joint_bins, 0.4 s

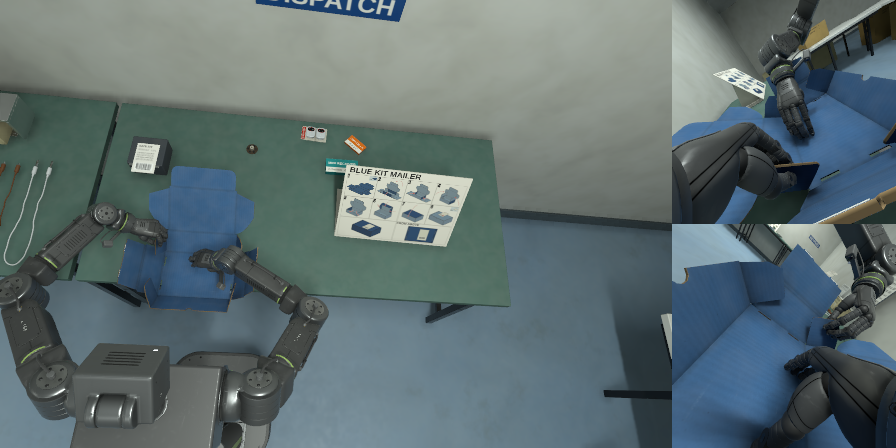R joints 44 26 -70 94 62 -52 -20, 455 20 812, 1 2 -100, 24 97 2, 81, tips 13 -11 103, 17 89 104, 4 90 104, -11 91 102, -24 88 85. L joints 60 45 -76 73 120 -65 -68, 514 175 869, -18 -17 -97, -13 98 -14, 0, tips 12 -32 104, 18 -42 104, 3 -45 105, -11 -49 102, -23 -40 91. Torso joints 748. Base. Camera 96 -260 2227, 36 -10 -93, 3 -99 12

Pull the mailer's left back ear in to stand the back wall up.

128 128 128 128 128 128 128 253 128 128 128 128 128 128 128 128 128 128 128 128 128 128 128 128 147 117 172 105 159 132 0 128 128 128 128 130 127 128 129 128 128 127 129 128 128 128 127 128 128 128
